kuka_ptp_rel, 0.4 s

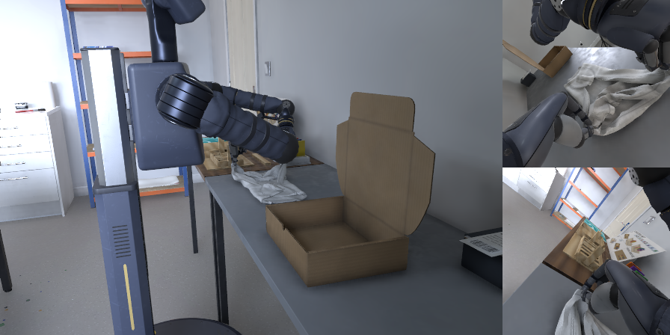R joints 61 -16 -89 83 48 -46 18, 312 345 64, 2 23 -97, 7 97 24, 0, tips 14 45 121, 17 53 123, 7 45 63, -10 43 56, -22 42 51. L joints 82 57 -96 83 125 -77 -95, 491 282 65, 0 0 -100, 38 92 0, 0, tips 15 -38 123, 17 -52 124, 6 -45 63, -10 -43 56, -22 -42 51. Torso joints 639. Base. Camera -38 -1119 433, 27 93 -25, 96 -28 -4

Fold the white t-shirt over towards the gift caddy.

R: PTP_REL {A1 -2.26, A2 0.39, A3 -1.32, A4 0.42, A5 -2.77, A6 1.08, A7 1.04}
L: PTP_REL {A1 -1.96, A2 -1.58, A3 0.13, A4 -2.41, A5 -0.33, A6 0.90, A7 -1.57}
